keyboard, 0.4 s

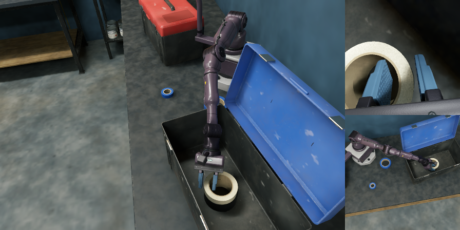R 54 811 473, -15 68 -71, -98 0 21, 34. Camera 889, -6 70 71, 100 8 0

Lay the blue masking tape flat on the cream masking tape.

> d1 r6 w1 z22
